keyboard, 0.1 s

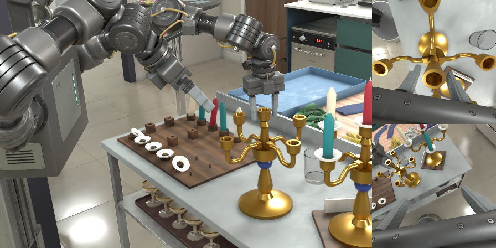R -3 363 1024, 56 78 28, 35 8 -93, 110. L 191 574 1411, 1 100 0, 98 -1 22, 54. Camera 889, -3 39 92, 100 7 0

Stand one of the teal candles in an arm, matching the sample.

L> r6
